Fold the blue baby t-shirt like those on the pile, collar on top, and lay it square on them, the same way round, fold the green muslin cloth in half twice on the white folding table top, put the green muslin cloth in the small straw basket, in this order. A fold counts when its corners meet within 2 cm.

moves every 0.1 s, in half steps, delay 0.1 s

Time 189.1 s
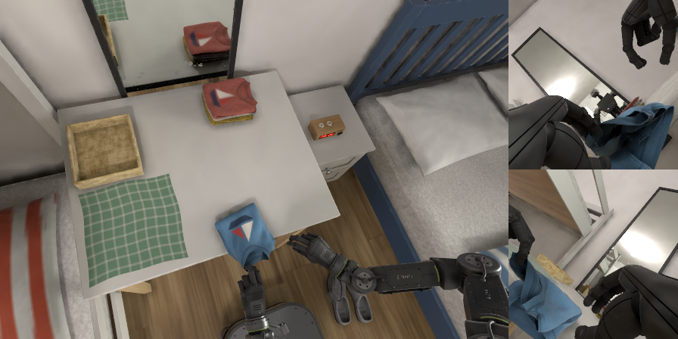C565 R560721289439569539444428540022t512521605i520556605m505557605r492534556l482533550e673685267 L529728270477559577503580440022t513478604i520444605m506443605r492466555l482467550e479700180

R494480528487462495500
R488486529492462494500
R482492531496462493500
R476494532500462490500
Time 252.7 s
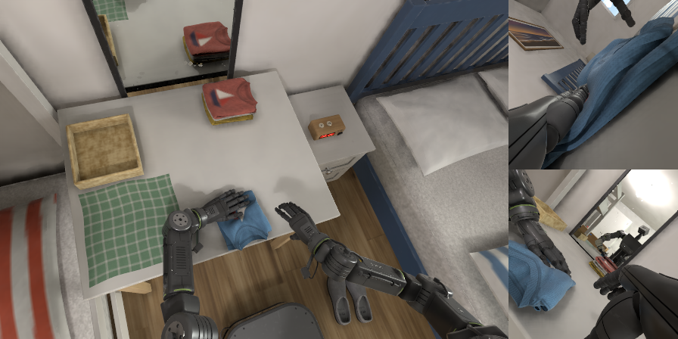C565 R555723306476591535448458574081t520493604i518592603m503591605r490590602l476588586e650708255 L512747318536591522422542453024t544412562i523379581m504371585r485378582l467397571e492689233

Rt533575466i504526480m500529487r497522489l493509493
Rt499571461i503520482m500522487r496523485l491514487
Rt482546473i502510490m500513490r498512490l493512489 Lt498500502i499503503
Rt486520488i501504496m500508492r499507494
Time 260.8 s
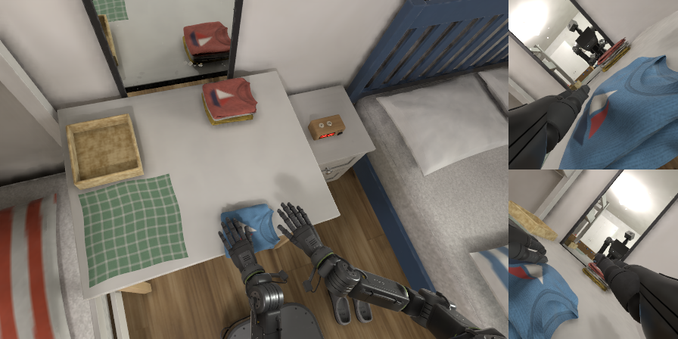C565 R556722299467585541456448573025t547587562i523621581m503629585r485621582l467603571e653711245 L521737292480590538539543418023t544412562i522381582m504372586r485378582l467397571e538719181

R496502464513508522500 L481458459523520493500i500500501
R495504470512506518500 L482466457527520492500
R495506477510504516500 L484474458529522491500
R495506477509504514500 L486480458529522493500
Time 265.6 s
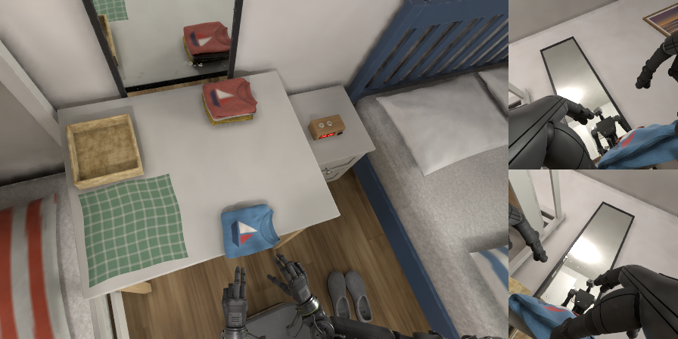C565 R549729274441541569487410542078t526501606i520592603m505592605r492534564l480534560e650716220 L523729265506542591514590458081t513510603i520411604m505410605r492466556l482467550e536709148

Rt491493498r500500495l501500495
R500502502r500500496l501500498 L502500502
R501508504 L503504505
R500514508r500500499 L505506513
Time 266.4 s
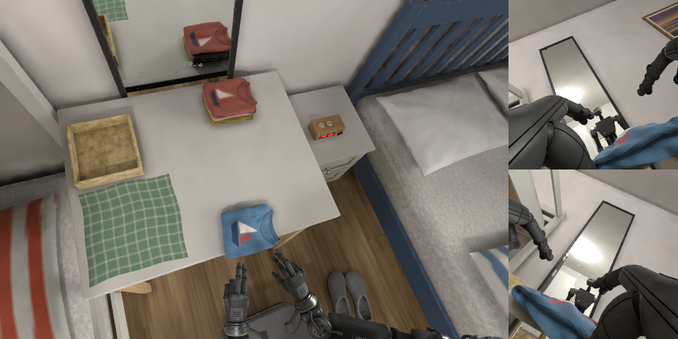C565 R548733276441541569487410542081t512490603i520589604m505590605r492533556l482533550e649716222 L524731269506541591514590458081t513510603i520411604m505410605r492466556l482467550e537711151

R490528539 L498512548
R488518546 L493506549
R484510549 L487502550
R482504549 L484500549
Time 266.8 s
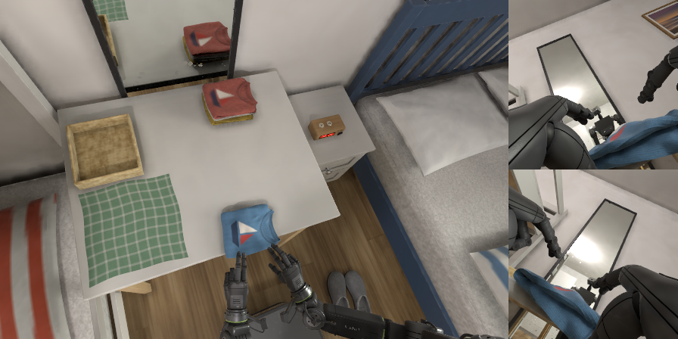C565 R547738283441541570486410541081t512490603i520589604m505590605r492533556l482533550e645717227 L523733277506541591514590458081t513510603i520411604m505410605r492466556l482467550e536714158

R482502549 L484498547
R484502547 L485498542
R487500542 L488498538
R489498533 L491500531
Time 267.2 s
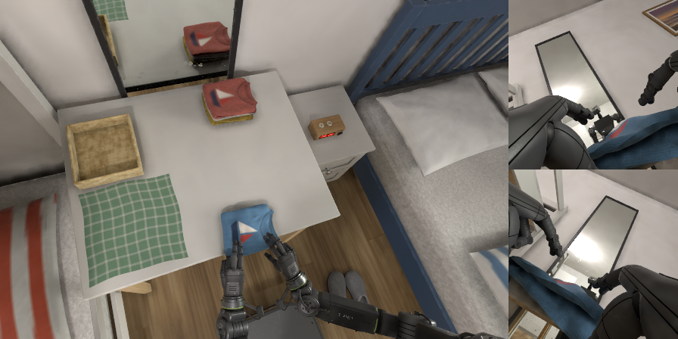C565 R544738292441541570486410541081t512490603i520589604m505590605r492533556l482533550e641717232 L521733285506541591514590458081t513510603i520411604m505410605r492466556l482467550e533717165

R491498525 L493500522
R493498516 L495498513
hold
hold
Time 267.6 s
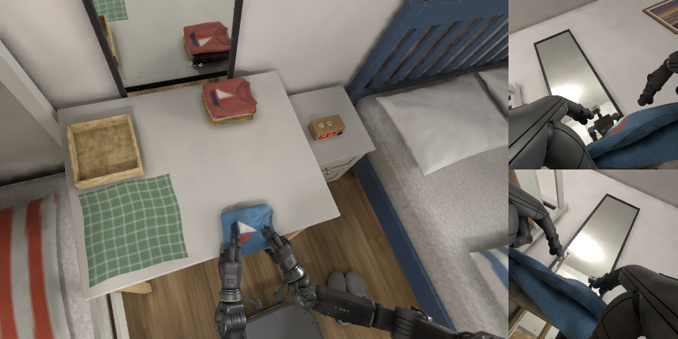C565 R542738296441541570486410541081t512490603i520589604m505590605r492533556l482533550e639717235 L519733289506542591514590458081t513510603i520411604m505410605r492466556l482467550e531718169

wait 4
R502498498 L502498498
hold
hold
hold
R500498498500500502500t500504501i500495501m500495500 L499500496502502502500t500496501i500505501m500506500
R498498500
R498494500498500502500i500495501m500495500 L497500497t500496501i500505500
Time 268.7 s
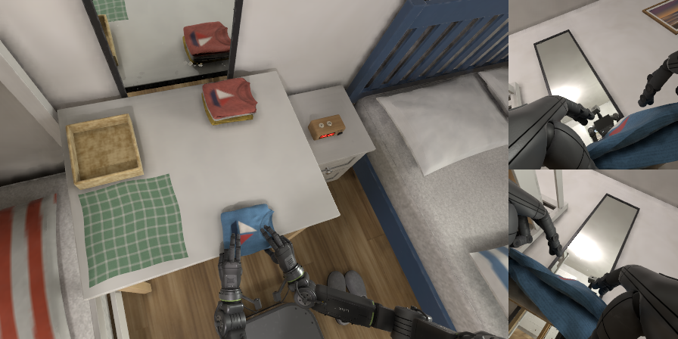C565 R542738296441541570486410541081t512492604i520586605m505587605r492533556l482533550e639717235 L519733289507541591514590458081t513509604i520414605m505413605r492466556l482467550e531718169

R498492498t500506500i500495500m500495500 L497498497t500494500i500505500m500505500
R497488497m500495500 L499496494t500494500i500505500m500505500
R499486496t500505500i500496500m500495500 Lt500495500i500505500m500505500
R501482496t500505500i500496500m500495500 L501494494t500495500i500505500m500505500
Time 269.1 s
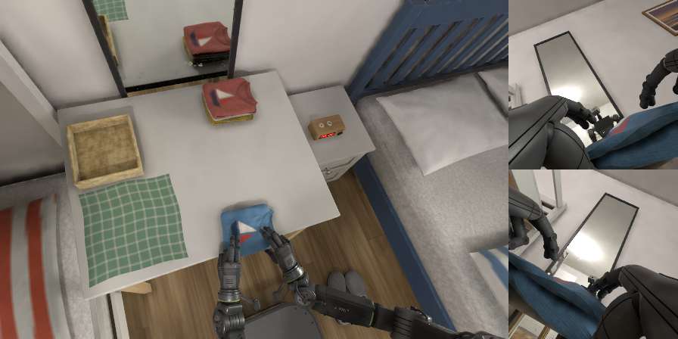C565 R541737296441541569487410542070t513498604i520580606m505581605r492533556l482533550e639717235 L519733288507541591513590459069t513502604i520421605m505419605r492466556l482467550e530718169

R501480496t500506500i500496500m500495500 L501492494t500494500i500505500m500505500
R501480494i500496500m500495500 L501490494i500505500m500505500
R501480494t500505500i500496500m500495500 L501492494t500495500i500505500m500505500
R501482494t500505500i500496500m500495500 L501492494t500495500i500505500m500505500
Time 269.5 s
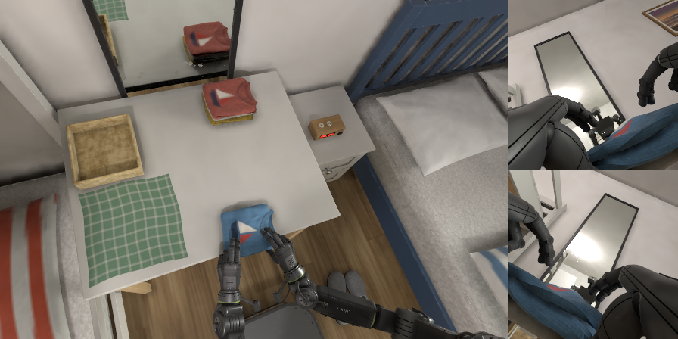C565 R541734295441541569487410542059t513504604i520575606m505575605r492533556l482533550e639717234 L519732288507541591513590459057t513496604i519427605m505425605r492466556l482467550e530717168

R501482494t500505500i500496500m500495500 L503492493t500495500i500505500m500505500
R501484494t500505500i500496500m500495500 L503490493t500495500i500505500m500505500
R503486493t500505500i500496500m500495500 L503490493t500495500i500505500m500505500
R503488495t500505500i500495500m500495500 L501492494t500495500i500505500m500505500
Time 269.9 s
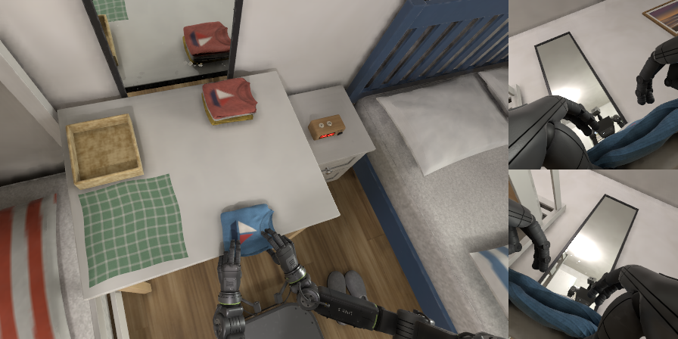C565 R541732295441541569487410542049t513509604i520571606m505570605r492533556l482533550e640717233 L519731287507541591513590459047t513491604i519432605m505430605r492466556l482467550e530717167

R503488495t500504500i500495500m500495500 L501492496t500496500i500505500m500505500
R501492496t500504500i500495500m500495500 L501494496t500496500i500505500m500505500
R501494494t500504500i500495500m500495500 L503496495t500496500i500505500m500505500
Rt500504500i500495500m500495500 Lt500496500i500505500m500505500
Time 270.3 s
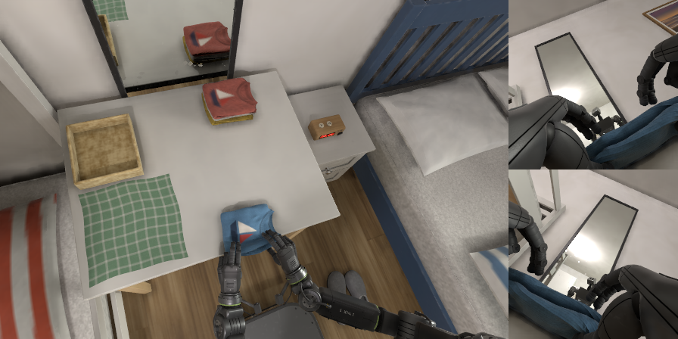C565 R542730294441541569487410542037t513514604i520564606m505563605r492533556l482533550e641717232 L519730286507541591513590459035t513485604i519439605m505437605r492466556l482467550e530717166

R501500496t500504500i500494500m500495500 L501500496t500496500i500505500m500505500
Rt500504500i500494500m500495500 L501502496t500496500i500505500m500505500
R502502498t500504500i500494500m500495500 Lt500496500i500505500m500505500
R502504498t500504500i500494500m500495500 L502504498t500496500i500505500m500505500
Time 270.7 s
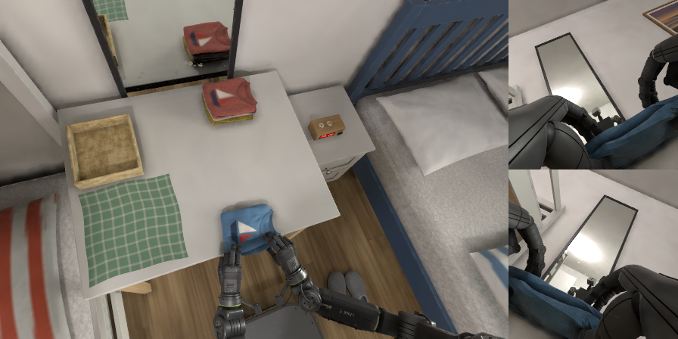C565 R542730294441541569487410542026t513519604i520557606m505557605r492533556l482533550e641717232 L519730286507541591513590459024t513481605i519445605m505443605r492466556l482467550e530717166

R501504496t500504500i500494500m500495500 L502504498t500495500i500505500m500505500
R501506496t500504500i500494500m500495500 L502506498t500495500i500505500m500505500
R502506498t500505500i500494500m500495500 L502506498t500495500i500505500m500505500
R500508498t500505500i500494500m500495500 L502506498t500495500i500506500m500505500
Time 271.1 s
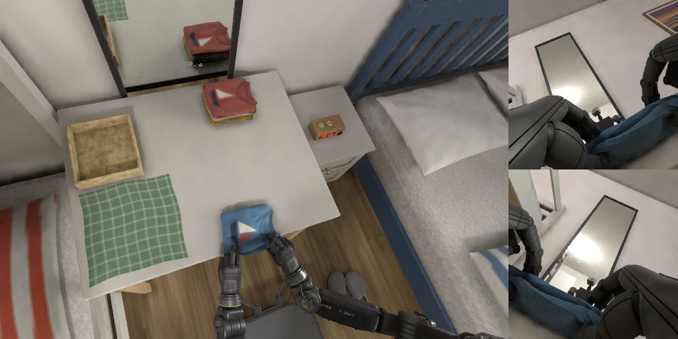C565 R542731293441541569487410542015t513523605i520550606m505551605r492533556l482533550e641717232 L519731285507541591513590459013t513476605i520451606m505449605r492466556l482467550e530717166

R500508498t500505500i500493500m500495500 L502506498t500495500i500506500m500505500
R500508498t500505500i500493499m500495500 L502508498t500494500i500506499m500505500
R500506498t500506500i500492498m500494500e494502493 L502508500t499494499i500507498m500506499
R500506498t500507499m500494499 L502506500t499492499i500507498m500506499
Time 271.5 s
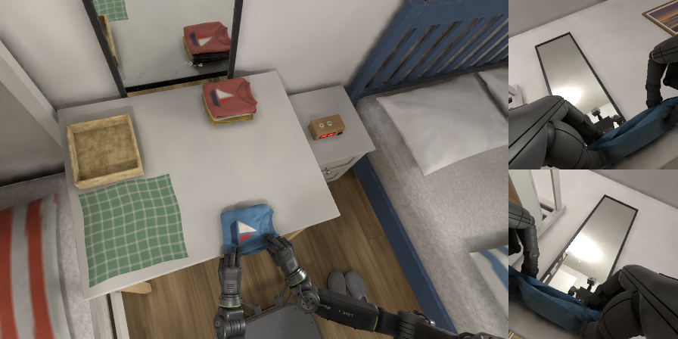C565 R542732293441541569487410542007t513526605i520545606m505547606r492533556l482533550e641717233 L519732285507541591513590459006t513473605i520455606m505454606r492466556l482467550e531717166

R502506498t500504499i499494498m500493499 L502506498t500496499m500507499
R502504498t500509498i498497499m500496498 Li499501500m500507499
Rt501515496i497494498m499494496r500500498l500500499 Lt500489497i498504498m499505497
Rt502521494i496492497m499492495l500500498 Lt500482495i497506498m499506496r500500498l500499499
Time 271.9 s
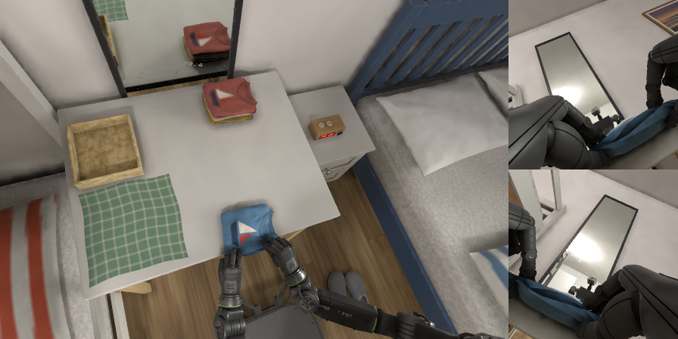C565 R541733293441541569487410542006t512525606i521543606m506544607r492534556l482533550e640718232 L519733285507541591513590459005t513475606i521458606m506458607r492466556l482467550e531717166

Rt502522493i497490496m499491495r500500497l501500498 Lt501477492i496510496m499508494l501500498
Rm499490495l501500498 Lt501477493r500500497l501500498
Rr500500498l501501498 Ll501500498
Rr500500498 Lr500500498l500500498
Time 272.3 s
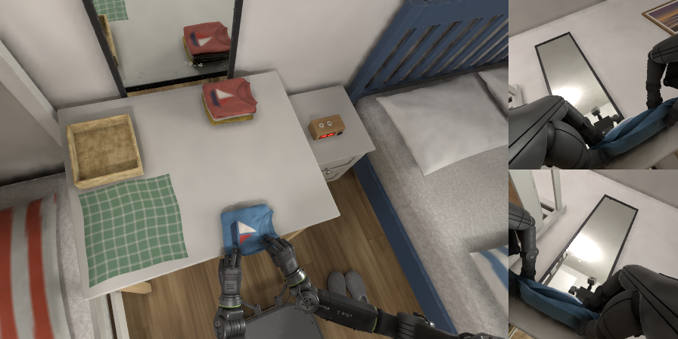C565 R541733293441541569487410542004t513526606i522542606m505544606r492533553l483533548e640718232 L519733285507541591513590459003t513473606i520458606m507457606r492467553l483467548e531717166

Rr500500498l500500498 Lr500500498l500500498
Rr500500498l500500498 Lm497510495r500500498l500500498
Rr500500498 Lr500500498
Rr500500498l500500498 Lr500500498l500500498
Rr500501498l500501498 Lt502478492r500500498l500499498
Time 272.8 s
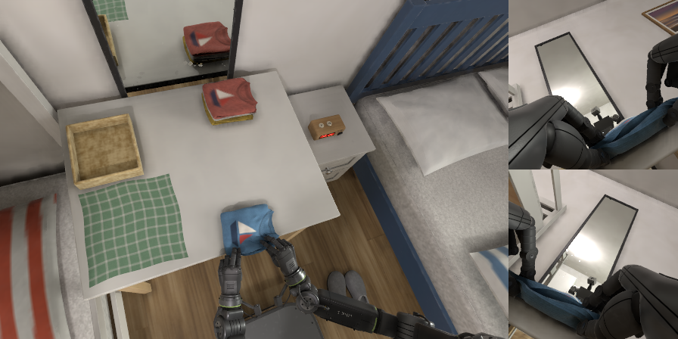C565 R541733293441541569487410542004t513526606i522542606m505544606r492533550l482533545e640718232 L520733285507541591513590459003t513473606i519457606m506456606r492467550l482467545e531717166

R500494500 L500494500r500499498
R500486500498500498500 L500486502496500499500
R499476504493500497500r500501499l500501499 L499476504491498498500l500499499
R497466507489502496500 L499464506487498497500r500499499
R496454511484502493500 L496454511485498495500
